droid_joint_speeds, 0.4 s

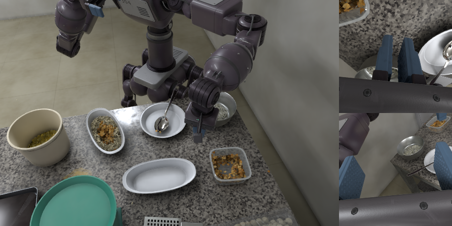R joints 74 16 -19 133 -111 66 20, 474 98 1191, -2 100 -6, 97 0 -23, 94. L joints 55 93 -32 81 -86 86 16, 645 596 944, 0 0 -100, 19 -98 0, 12. Torso joints 138. Camera 1116 799 1594, -55 -38 -74, -55 84 -2

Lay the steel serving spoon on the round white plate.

[0.00, 0.00, 0.00, 0.00, 0.00, 0.00, 0.00, 0.00, 0.27, -0.32, -0.09, 0.30, -0.25, 0.15, -0.18, 0.83, 0.000]
